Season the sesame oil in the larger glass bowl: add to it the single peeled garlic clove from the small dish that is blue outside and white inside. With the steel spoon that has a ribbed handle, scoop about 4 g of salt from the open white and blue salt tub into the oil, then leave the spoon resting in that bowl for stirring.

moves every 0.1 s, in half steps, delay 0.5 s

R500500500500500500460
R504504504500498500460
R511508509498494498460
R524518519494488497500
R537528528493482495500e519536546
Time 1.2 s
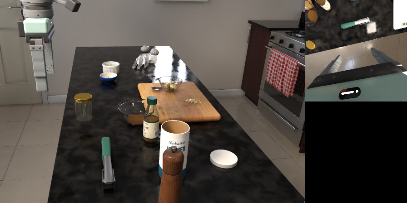C524 R437569428500600500518500402110e424489480

R537526530492482497460
R524518521494486499460
R517508512496492498460
R509508505498496498460
R513508512498494498460
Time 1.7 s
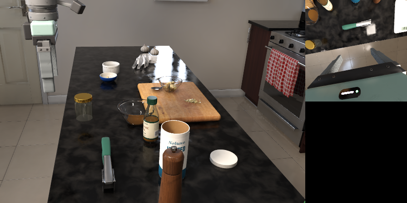C524 R443573433503600497527496404092e426492486

R517506512496492498461
R516508514496492500500
R513510514498492500500
R512512518498492498500
R514512520496492498500e429630486
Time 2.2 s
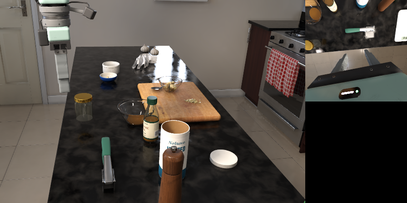C524 R447576435504600494534493406053e428495492

R528520535494486497500e404666477
R542532571494470499500e401666483
R574548621498452502500e412644494
R580576660499444506500e433630506
R576586676503442506500e454608517
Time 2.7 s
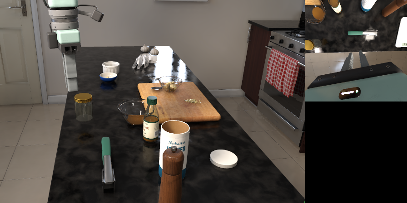C524 R451578437506600493537491408023e428500494

R569580667504450504500
R554554625504464500500
R554526591502474498500
R547528596502474500500
R545526600502476498500
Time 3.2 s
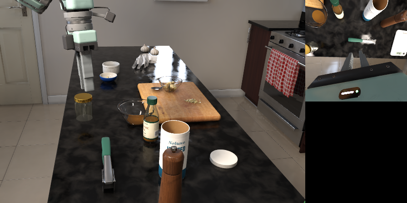C524 R464585453509599488557485420023e415526493

R539524599502476498500e516518536
R535526601502478500500
R530524602502478502500
R524520603502478502500
R520518607502478500500
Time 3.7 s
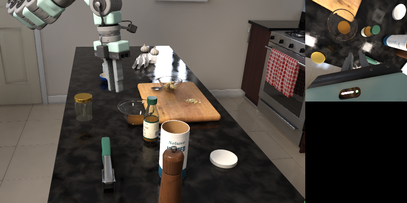C524 R476595482511599492577486438023e418536502

R514520604502480500500
R512520606502480502500
R512518608502480502500
R508518608502480502500
R502518607502480502500e513500546
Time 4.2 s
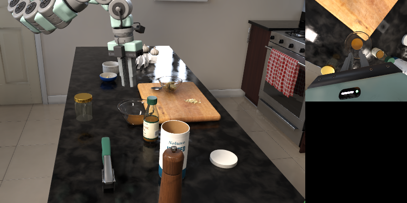C524 R483601509511599495588488455023e423541513

R498516606502480502500e509494543
R492514608502480502500e511504548
R484514607502480504500e510514552
R478516606502480504500e508508549
R474514604502480504500e508504549
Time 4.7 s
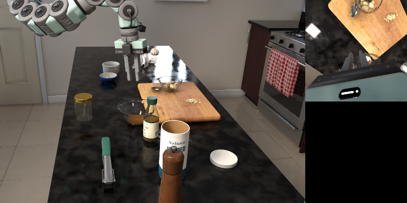C524 R486606537510599497595490471023e427544526

R468514601502478504500e504510549
R464512601502478502500e504516551
R458512600500478504500e500510550
R451512595500478504500e498506548
R443510590500476504500e495504544
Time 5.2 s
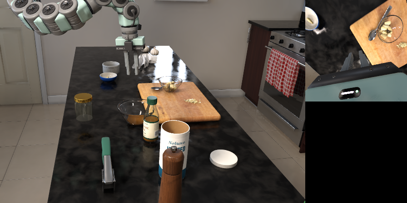C524 R481610565507600500599493489023e429546539

R436510585499476506500e493504541
R430510584499474506500e493504543
R433508577499476506500e491502539
R440508568500478504500e494500538
R456504553502484504500e497498530
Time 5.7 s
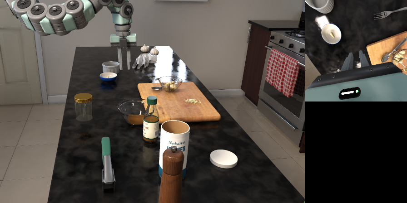C524 R469613591505600500599495510023e429548551

R470502535502490502500e498500520
R484500516500494502500
hold
R500500502
hold
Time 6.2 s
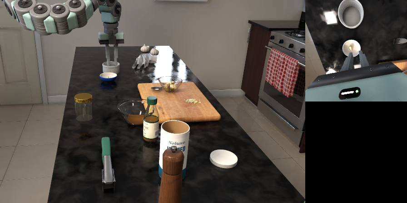C524 R452615610500600500595500530023e427548562

hold
R500510496
R497522492500502500500
R494540485500504500500
R492554483500506500500
R494558485500506500500
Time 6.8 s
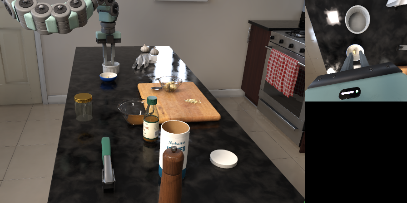C524 R451615612500600500595500532023e427548564

R497552492
R499542494
R498532498
R500518502
R500510502
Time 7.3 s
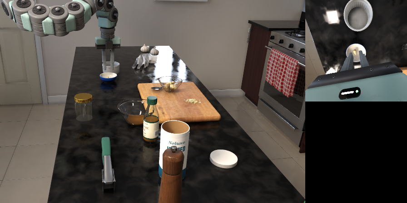C524 R449625609500600500596501529023e424554561

hold
hold
hold
R500500498500500500497
R500502498
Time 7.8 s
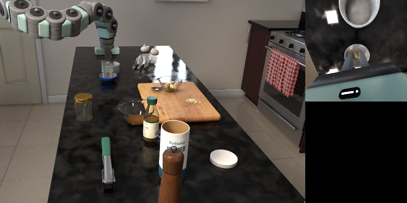C524 R449633608500600500596500528023e422558561

R500502500500500500497
R500500500500500500497
R500500500500500500497
R500500500500502500497
hold
R500500500500500500497
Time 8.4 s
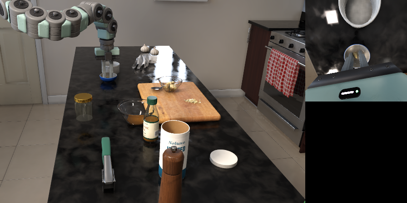C524 R449634608500600500596500528020e421558561

hold
R500500500500500500497
hold
R500500500500500500497
R500500500500500500497
R500500500500500500497
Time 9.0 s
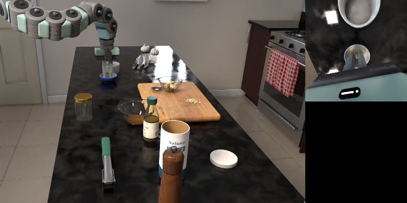C524 R449634608500600500596500528014e421558561

R500500500500500500497
R500496500500500500497
R500488500500500500497
R504474496500500500497
R509460491500502500497
R521454478500506500497
R533456462500510500497
R543462441500514500497
R549470423500518500497
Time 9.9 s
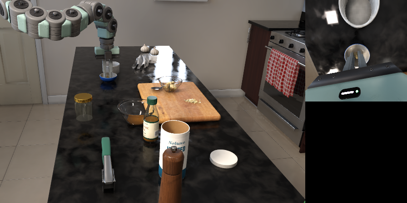C524 R449631608500600500596500528014e422557561

R545478411500522502497e506490448
R535484403500524502497e497498443
R528488399500524500497
R522490394498524500497
R525490392498524500497
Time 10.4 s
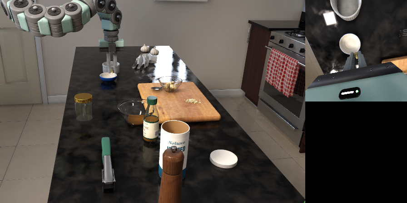C524 R460620593500600500599500516014e425550552

R528490397500524500497e492498449
R534492397500524498497
R538494398498524500497
R538494396498524500497
R540494400500522500500
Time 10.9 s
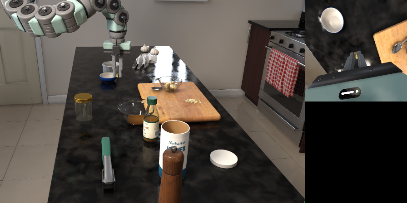C524 R467617566500600500600500494014e423548536

R540496398498524500500
R544492400498524498500
R544492400496524498500
R542494396496524498497e537494492
R541494404498522498497
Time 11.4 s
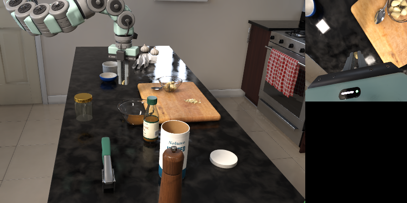C524 R476615542499600501597501474014e424546526

R536494414498520498497
R528496435498516500497
R517496456496510500497
R511498477496506500497
R505500491498502500497
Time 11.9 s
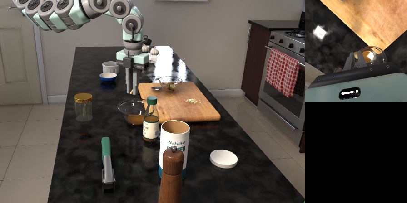C524 R488614513500600501588501453014e433542524

R504500498498500500497
R500500500498500500497
R500500500498500500497
R502502500500500498497
R502512502500500498497
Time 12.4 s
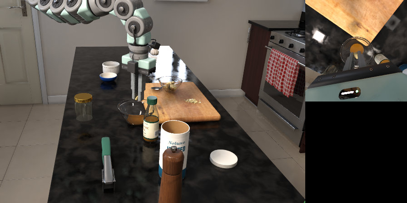C524 R491613505500600501585501447014e441538525

R500526500500500500497
R502544500500500500497
R502556500500500500497
R502560502500500500497
R504552500500500500497
